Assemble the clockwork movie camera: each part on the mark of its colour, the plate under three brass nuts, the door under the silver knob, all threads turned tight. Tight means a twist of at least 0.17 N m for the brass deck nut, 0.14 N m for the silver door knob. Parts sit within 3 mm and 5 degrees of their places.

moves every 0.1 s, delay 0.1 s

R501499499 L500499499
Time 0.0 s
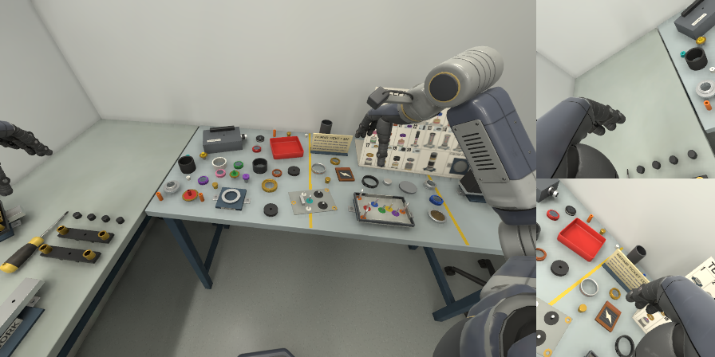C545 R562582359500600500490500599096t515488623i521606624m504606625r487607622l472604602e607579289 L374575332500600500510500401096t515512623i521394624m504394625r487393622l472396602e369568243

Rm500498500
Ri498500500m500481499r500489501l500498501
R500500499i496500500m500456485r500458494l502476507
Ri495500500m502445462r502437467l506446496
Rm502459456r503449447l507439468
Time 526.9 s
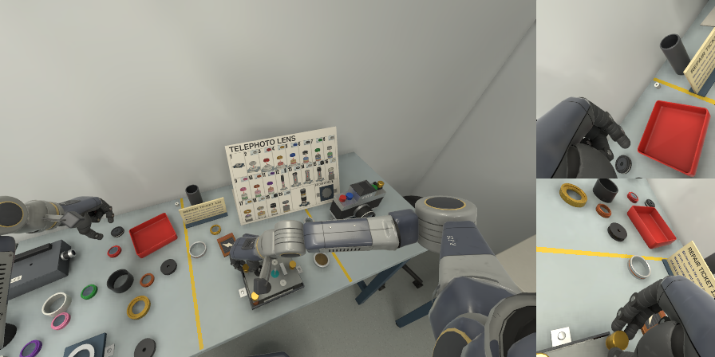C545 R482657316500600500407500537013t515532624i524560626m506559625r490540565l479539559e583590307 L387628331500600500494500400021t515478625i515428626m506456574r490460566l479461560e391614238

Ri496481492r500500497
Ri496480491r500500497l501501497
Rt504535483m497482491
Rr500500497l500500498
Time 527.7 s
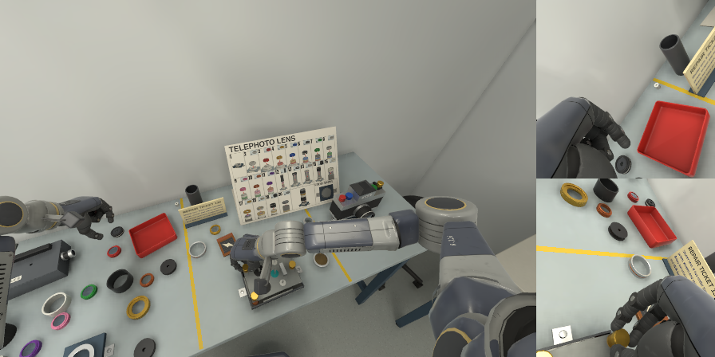C545 R482658316500600500407500537009t515534624i523561626m503555624r490540558l479540553e583590307 L387627331500600500494500400021t515478625i515428626m506456574r490460566l479461560e390614238

Ri497476490
R500499498
Rt503534483r499501499l500501499
hold
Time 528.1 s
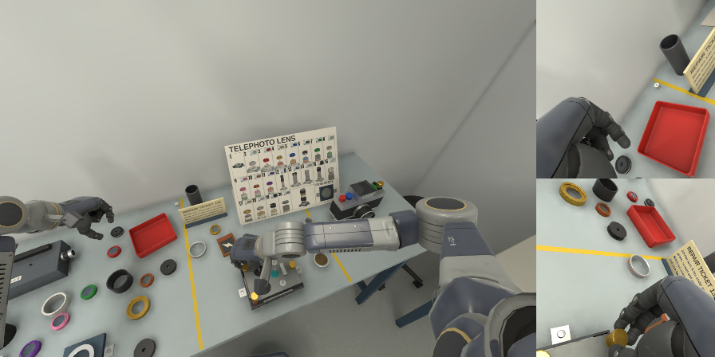C545 R482658316500600500407500537010t516534624i520563626m504554623r490541557l478541551e583590306 L387627331500600500494500400021t515478625i515428626m506456574r490460566l479461560e390614238

Rt502534483m501490495r500502499
Rt501534484i499474489
hold
hold
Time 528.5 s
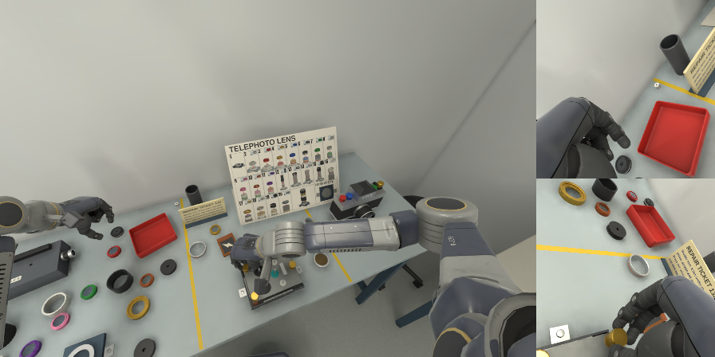C545 R482658316500600501407500537008t515534624i528559626m505555624r490543556l478541551e583590306 L387627331500600500494500400021t515478625i515428626m506456574r490460566l479461560e390614238

Rt506532484i489482491
R499498497500504501500t512532484i489483493m500484492
R499499497500511500500t514527487i490481492
R502502496499517499500t513521490i498478491
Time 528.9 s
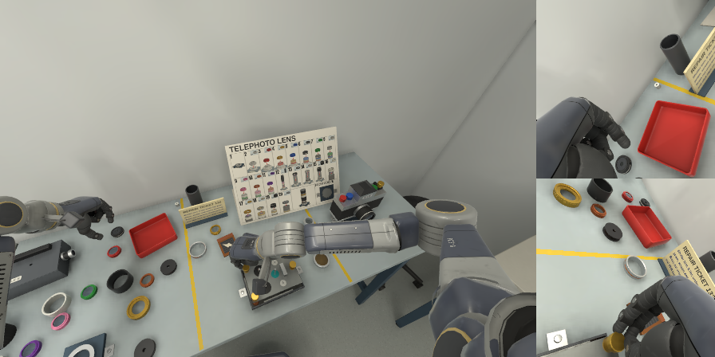C545 R481657316499600501410499544000t505549618i520557625m505556625r490543556l478541551e584593305 L387628331500600500494500400021t515478625i515428626m506456574r490460566l479461560e391614238

R504502496499519500500e496523488
R504502495500518500500m499482490
R504502495500518499500
R504501494499519499500
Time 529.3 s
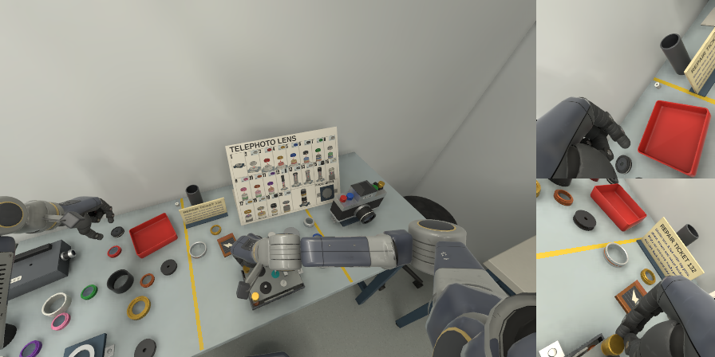C545 R481657316499600501424499564000t506551618i517555625m507556625r490543556l478541551e582601300 L387628330500600500494500400021t515478625i515428626m506456574r490460566l479461560e391614237

R504502493499519500500t512519490i502480492
R503502493499514500500m497481490
Rt512519490
R503502492499501499500t511519490i499480491m496479489
